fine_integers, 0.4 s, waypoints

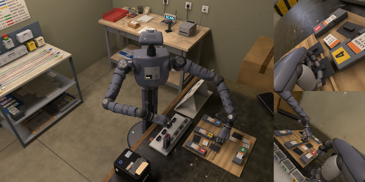R 525 57 1086, -6 43 -90, 28 88 39, 46, tips 15 17 124, 23 77 125, 6 77 125, -10 41 65, -22 39 59. L 544 475 866, -3 -4 -100, -77 64 0, 2, tips 18 -33 106, 18 -58 108, 6 -43 71, -10 -40 63, -21 -39 57. Base. Camera 1597 -163 2362, -75 2 -66, 6 100 -4
52451,5665,108576,-3942,-29267,-6411,4587,1504,1651,12409,2319,7737,12532,637,7738,12522,-981,4135,6505,-2165,3897,5925,54363,47543,86576,13128,-28019,351,249,1786,-3307,10607,1834,-5800,10772,647,-4314,7102,-996,-3973,6329,-2102,-3891,5709,0,0,0

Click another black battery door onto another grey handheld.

48710,5622,109934,688,-27673,-8922,4558,1514,1714,12405,2321,7743,12530,647,7722,12518,-982,4048,6559,-2154,3874,5901,54382,47584,86555,13130,-28019,350,0,1886,-4405,10102,2133,-4603,10164,646,-4318,6625,-987,-4023,5850,-2052,-3954,5430,-1,1,-2
